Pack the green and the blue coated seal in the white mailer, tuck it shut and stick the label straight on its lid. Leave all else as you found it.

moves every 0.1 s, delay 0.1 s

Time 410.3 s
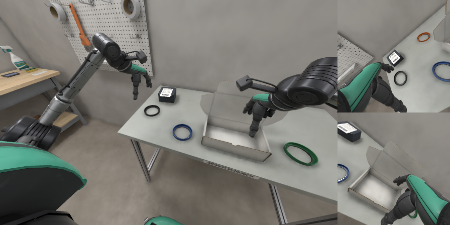C540 R566572323500600499537501593096t515488623i524605624m506606625r490540568l478538561e614545240 L464562367500600501463500407096t515512623i524395624m506394625r490460566l479461560e399561301

R495502498500501505500
R491504497499501509500e502499496
R486505495498502513500l501500500e503498494
R482505493498502517500e503498492
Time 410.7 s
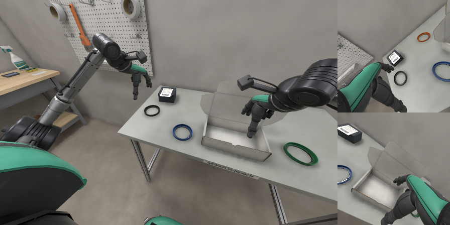C540 R563573323494600498537504593096t515488623i524605624m506606625r490540566l478539560e615545240 L464562367500600500463500407096t515512623i524395624m506394625r490460566l479461560e399561301

R478505491497504521500e504500490
R475504490495505525500e504501490
R472501489494507529500e505500488
R470496488492509533500e506499485
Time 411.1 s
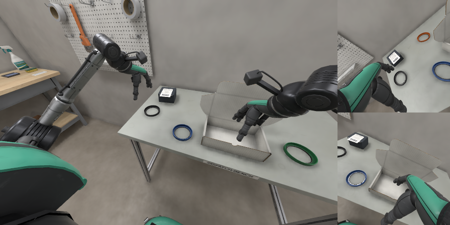C540 R554575319466594495539519590096t515488623i524605624m506606625r490540566l479539560e616545236 L464562367500600500463500407096t515512623i524395624m506394625r490460566l479461560e399561301

R469491487490512536500e506498484
R469484487488514540500e505499483
R471477488485517543500e505500482
R475470491482520546500e506499479
